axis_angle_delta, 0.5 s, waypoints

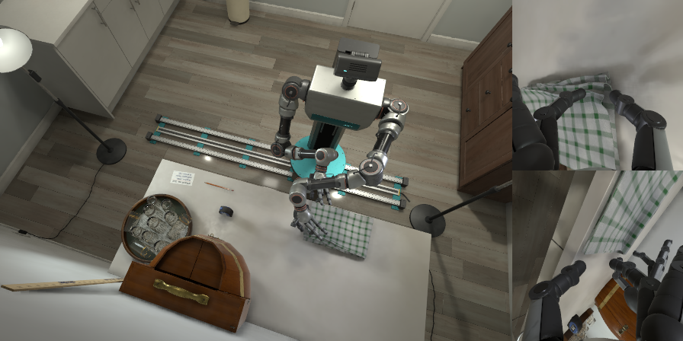R 536 4 825, 80 7 -60, 47 54 69, 33, tips 0 -26 145, 23 103 129, 0 24 146, -23 101 131. L 722 2 830, 46 39 -79, -18 -84 -52, 33, tips 0 26 145, 23 -102 129, 0 -24 146, -23 -103 129. Base. Camera 1067 -109 2272, -37 -15 -92, -31 95 -3

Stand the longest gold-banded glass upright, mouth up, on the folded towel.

right position: -3.0 -1.6 5.8; rotation: -0.69 0.27 -0.67 0.2; gripper: 3.2; thumb: 0.0 0.0 0.0; index: 0.0 0.0 0.0; middle: 0.0 0.0 0.0; ring: 0.0 0.3 -0.2
left position: -1.8 -1.5 6.3; rotation: -1.00 0.00 0.01 13.7; gripper: 3.2; thumb: 0.0 0.0 0.0; index: 0.0 0.0 0.0; middle: 0.0 0.0 0.0; ring: 0.0 0.0 0.0
